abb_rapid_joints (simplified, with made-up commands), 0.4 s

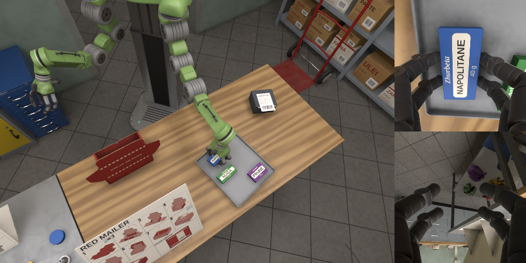R joints 14 -18 82 71 45 -128 -44, 557 -320 981, 51 -14 -85, 25 97 -1, 49, tips 19 -33 147, 18 33 146, -18 33 147, -18 -33 146. L joints 40 31 43 37 56 -143 -102, 507 558 872, 0 0 -100, 47 88 -1, 44, tips 18 29 146, 18 -30 146, -18 -30 146, -18 30 146. Torso joints 623. Base. Camera 991 546 2009, -46 -10 -88, -28 96 4
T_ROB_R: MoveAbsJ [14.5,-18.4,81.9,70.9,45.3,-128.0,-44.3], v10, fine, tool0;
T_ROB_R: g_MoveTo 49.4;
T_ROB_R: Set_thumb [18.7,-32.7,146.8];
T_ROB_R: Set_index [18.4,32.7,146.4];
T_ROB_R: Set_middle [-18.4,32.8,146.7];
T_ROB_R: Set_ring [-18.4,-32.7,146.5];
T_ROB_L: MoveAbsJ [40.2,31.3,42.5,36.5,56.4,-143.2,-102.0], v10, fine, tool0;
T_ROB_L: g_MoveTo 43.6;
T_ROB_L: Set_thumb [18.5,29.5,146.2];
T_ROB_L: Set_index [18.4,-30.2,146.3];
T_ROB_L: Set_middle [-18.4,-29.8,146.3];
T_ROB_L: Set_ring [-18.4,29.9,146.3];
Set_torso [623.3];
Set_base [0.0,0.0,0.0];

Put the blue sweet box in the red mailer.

T_ROB_R: MoveAbsJ [14.5,-18.4,81.9,70.9,45.4,-128.0,-44.3], v10, fine, tool0;
T_ROB_R: Set_thumb [18.8,-32.9,146.9];
T_ROB_R: Set_index [18.4,32.5,146.3];
T_ROB_R: Set_middle [-18.4,33.0,146.7];
T_ROB_R: Set_ring [-18.4,-32.7,146.4];
T_ROB_L: MoveAbsJ [39.1,28.8,60.7,27.3,65.2,-154.1,-90.2], v200, fine, tool0;
T_ROB_L: g_MoveTo 28.6;
T_ROB_L: Set_thumb [18.3,21.4,144.6];
T_ROB_L: Set_index [18.4,-18.1,143.7];
T_ROB_L: Set_middle [-18.4,-17.9,143.7];
T_ROB_L: Set_ring [-18.4,18.2,143.9];
Set_base [-0.1,0.0,0.0];
